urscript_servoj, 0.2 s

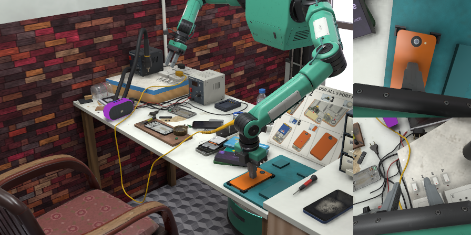R joints 51 84 -76 132 -137 55 58, 463 -375 187, 50 5 -86, 8 -100 -1, 45. L joints 66 55 -95 60 -86 71 -164, 584 544 32, -17 -4 -98, -21 98 0, 0. Torso joints 732. Base. Camera 1415 1669 872, -40 -83 -40, -89 45 -4
servoj([0.8843, 1.4574, -1.3336, 2.3063, -2.3903, 0.9648, 1.0150]) # right
rq_move(150) # right
servoj([1.1489, 0.9580, -1.6544, 1.0431, -1.5081, 1.2457, -2.8547]) # left
rq_move(255) # left
set_torso([0.732])
set_base([0.000, 0.000, 0.0000])

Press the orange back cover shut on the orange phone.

servoj([0.8879, 1.4568, -1.3310, 2.3076, -2.3844, 0.9698, 1.0122]) # right
servoj([1.1470, 0.9618, -1.6538, 1.0528, -1.5063, 1.2439, -2.8523]) # left
set_torso([0.731])
set_base([0.000, 0.000, -0.0005])
